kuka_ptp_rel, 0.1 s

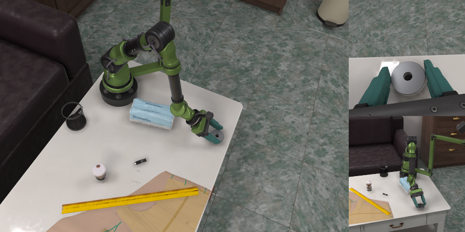R joints -36 36 -3 128 -16 -48 -156, 370 322 38, 47 67 -57, 82 -58 0, 59. Camera 818 -145 1091, -47 26 -84, 36 93 8

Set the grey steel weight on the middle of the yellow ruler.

PTP_REL {A1 0.69, A2 -1.87, A3 -1.11, A4 1.70, A5 0.88, A6 0.18, A7 0.23}
GRIP(49.4)
